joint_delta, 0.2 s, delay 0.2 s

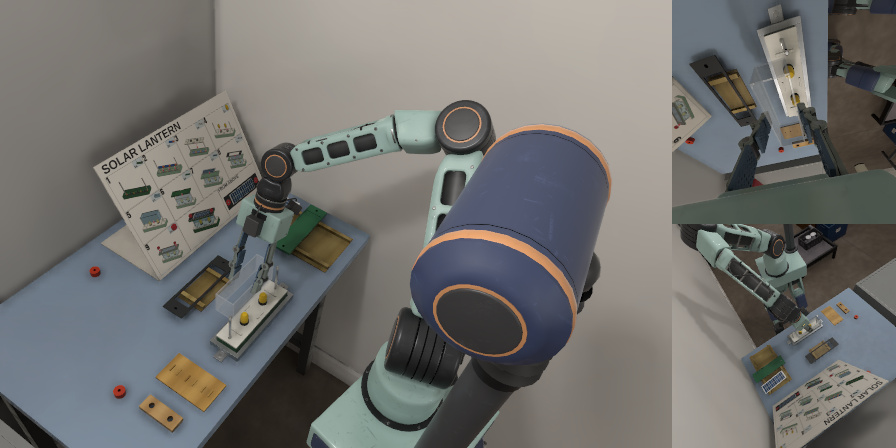R joints 63 49 70 115 -33 53 -80, 439 16 135, -7 34 -94, -98 -21 0, 47. Torso joints 360. Base. Camera -92 490 1025, 41 -59 -70, -72 -68 15

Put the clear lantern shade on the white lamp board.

R518504478549479456499496
